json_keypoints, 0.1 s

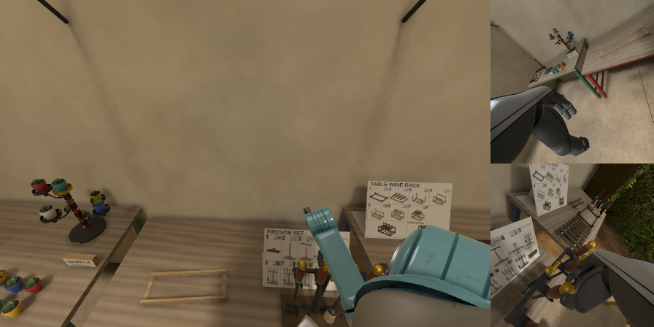R 193 -505 1075, 14 14 -98, -69 -70 -19, 19, tips 14 28 124, 21 63 125, 4 62 125. L 95 420 983, 0 0 -100, -100 0 0, 49, tips 15 -15 124, 21 -79 126, 4 -79 125. Base. Head -41 33. Camera 79 -58 1705, 64 -55 -54, -65 -76 0
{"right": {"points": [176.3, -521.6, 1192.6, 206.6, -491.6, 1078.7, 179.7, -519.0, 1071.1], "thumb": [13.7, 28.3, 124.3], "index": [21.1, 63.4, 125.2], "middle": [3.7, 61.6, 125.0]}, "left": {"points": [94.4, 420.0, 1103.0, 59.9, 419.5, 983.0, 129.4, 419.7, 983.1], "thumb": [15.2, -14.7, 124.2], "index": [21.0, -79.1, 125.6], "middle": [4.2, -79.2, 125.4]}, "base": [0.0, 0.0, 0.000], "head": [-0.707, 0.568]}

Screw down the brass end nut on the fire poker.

{"right": {"points": [173.5, -513.0, 1192.5, 205.1, -497.6, 1077.1, 183.9, -508.2, 1072.4], "thumb": [17.0, 41.2, 121.1], "index": [20.6, 55.5, 123.1], "middle": [4.1, 59.3, 124.0]}, "left": {"points": [94.7, 420.1, 1102.9, 60.2, 419.5, 982.9, 129.6, 419.7, 983.0], "thumb": [15.3, -14.2, 124.2], "index": [21.0, -79.2, 125.5], "middle": [4.2, -79.3, 125.3]}, "base": [-0.2, 0.0, 0.000], "head": [-0.706, 0.568]}
